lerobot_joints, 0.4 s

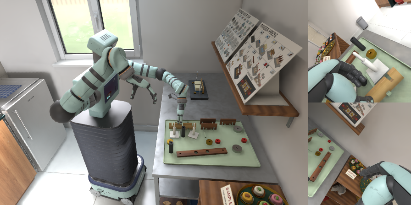R joints 113 92 -58 100 137 -118 77, 456 -328 436, 0 0 -100, 100 0 0, 81, tips 13 -10 103, 18 89 104, 3 90 105. L joints 77 32 -57 75 109 -73 -7, 561 -8 75, 0 0 -100, -21 98 0, 28, tips 13 -19 104, 20 -60 105, 5 -59 105. Torso joints 232. Base. Camera 706 -945 874, -26 78 -57, 96 29 -4
{"right_j1.pos": 113.1, "right_j2.pos": 92.0, "right_j3.pos": -57.7, "right_j4.pos": 100.0, "right_j5.pos": 136.7, "right_j6.pos": -118.1, "right_j7.pos": 76.9, "right_grip.pos": 100, "right_thumb_x.pos": 12.6, "right_thumb_y.pos": -10.3, "right_thumb_z.pos": 103.3, "right_index_x.pos": 17.8, "right_index_y.pos": 89.0, "right_index_z.pos": 104.3, "right_middle_x.pos": 3.4, "right_middle_y.pos": 89.6, "right_middle_z.pos": 105.3, "left_j1.pos": 77.1, "left_j2.pos": 32.2, "left_j3.pos": -57.1, "left_j4.pos": 74.7, "left_j5.pos": 109.0, "left_j6.pos": -73.1, "left_j7.pos": -6.9, "left_grip.pos": 35, "left_thumb_x.pos": 12.8, "left_thumb_y.pos": -18.7, "left_thumb_z.pos": 104.2, "left_index_x.pos": 20.0, "left_index_y.pos": -59.6, "left_index_z.pos": 105.0, "left_middle_x.pos": 5.1, "left_middle_y.pos": -59.3, "left_middle_z.pos": 105.2, "t1.pos": 231.7, "forward.pos": 0.0, "left.pos": 0.0, "turn_left.pos": 0.0}

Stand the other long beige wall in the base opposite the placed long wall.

{"right_j1.pos": 113.1, "right_j2.pos": 92.0, "right_j3.pos": -57.7, "right_j4.pos": 100.0, "right_j5.pos": 136.7, "right_j6.pos": -118.1, "right_j7.pos": 76.9, "right_grip.pos": 100, "right_thumb_x.pos": 12.6, "right_thumb_y.pos": -10.3, "right_thumb_z.pos": 103.3, "right_index_x.pos": 17.8, "right_index_y.pos": 89.0, "right_index_z.pos": 104.3, "right_middle_x.pos": 3.4, "right_middle_y.pos": 89.6, "right_middle_z.pos": 105.3, "left_j1.pos": 77.1, "left_j2.pos": 32.4, "left_j3.pos": -57.0, "left_j4.pos": 74.7, "left_j5.pos": 109.1, "left_j6.pos": -73.2, "left_j7.pos": -7.0, "left_grip.pos": 35, "left_thumb_x.pos": 12.2, "left_thumb_y.pos": -18.4, "left_thumb_z.pos": 104.1, "left_index_x.pos": 20.0, "left_index_y.pos": -59.7, "left_index_z.pos": 105.0, "left_middle_x.pos": 5.1, "left_middle_y.pos": -59.3, "left_middle_z.pos": 105.2, "t1.pos": 231.6, "forward.pos": 0.0, "left.pos": 0.0, "turn_left.pos": 0.0}
